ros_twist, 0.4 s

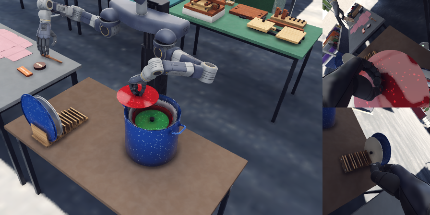R 401 -402 401, -11 -8 -99, 81 56 -14, 19, tips 51 87 76, 21 120 117, 4 123 122, -13 124 115, -30 109 99. L 360 246 344, 6 2 -100, 2 100 2, 18, tips 15 -31 124, 24 -65 125, 6 -65 125, -10 -43 56, -22 -42 51. Base. Camera 1377 1083 1345, -64 -43 -64, -59 81 5

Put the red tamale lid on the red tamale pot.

right_twist: {linear: {x: 0.000, y: 0.001, z: 0.000}, angular: {x: 0.00, y: 0.00, z: 0.00}}
right_gripper: {position: 0.019}
right_thumb: {thumb_x: 0.000, thumb_y: 0.000, thumb_z: 0.000}
right_index: {index_x: 0.000, index_y: 0.000, index_z: 0.000}
right_middle: {middle_x: 0.000, middle_y: 0.000, middle_z: 0.000}
right_ring: {ring_x: 0.000, ring_y: 0.000, ring_z: 0.000}
right_little: {little_x: 0.000, little_y: 0.000, little_z: 0.000}
left_twist: {linear: {x: 0.006, y: 0.207, z: -0.080}, angular: {x: -0.03, y: 0.13, z: 0.03}}
left_gripper: {position: 0.004}
left_thumb: {thumb_x: 0.000, thumb_y: 0.000, thumb_z: 0.000}
left_index: {index_x: 0.000, index_y: 0.000, index_z: 0.000}
left_middle: {middle_x: 0.000, middle_y: 0.000, middle_z: 0.000}
left_ring: {ring_x: 0.000, ring_y: 0.000, ring_z: 0.000}
left_little: {little_x: 0.000, little_y: 0.000, little_z: 0.000}
cmd_vel: {linear: {x: 0.000, y: 0.000}, angular: {z: 0.000}}
